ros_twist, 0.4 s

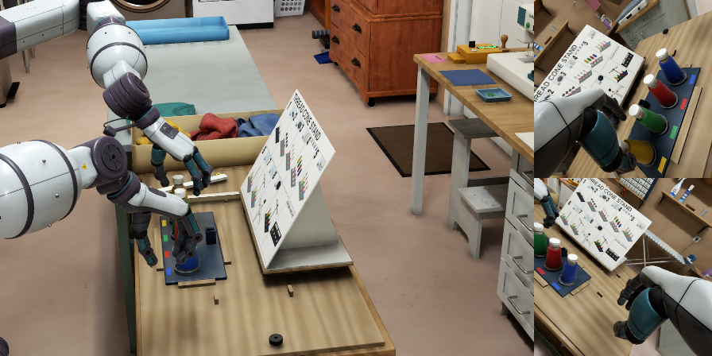R 567 -329 181, 0 0 -100, 98 22 0, 33, tips 21 31 153, 33 84 154, 9 85 154. L 620 96 137, 10 22 -97, -87 50 2, 70, tips 21 -13 153, 34 -103 155, 9 -104 154. Base. Camera 563 -1747 971, 13 90 -41, 99 -15 -2

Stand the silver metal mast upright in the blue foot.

right_twist: {linear: {x: 0.000, y: 0.000, z: 0.000}, angular: {x: 0.00, y: 0.00, z: 0.00}}
right_gripper: {position: 0.033}
right_thumb: {thumb_x: 0.000, thumb_y: 0.000, thumb_z: 0.000}
right_index: {index_x: 0.000, index_y: 0.000, index_z: 0.000}
right_middle: {middle_x: 0.000, middle_y: 0.000, middle_z: 0.000}
left_twist: {linear: {x: 0.047, y: 0.110, z: -0.024}, angular: {x: -0.10, y: 0.27, z: -0.67}}
left_gripper: {position: 0.040}
left_thumb: {thumb_x: 0.000, thumb_y: -0.026, thumb_z: 0.000}
left_index: {index_x: 0.000, index_y: 0.034, index_z: 0.000}
left_middle: {middle_x: 0.000, middle_y: 0.037, middle_z: 0.000}
cmd_vel: {linear: {x: 0.000, y: 0.000}, angular: {z: 0.000}}
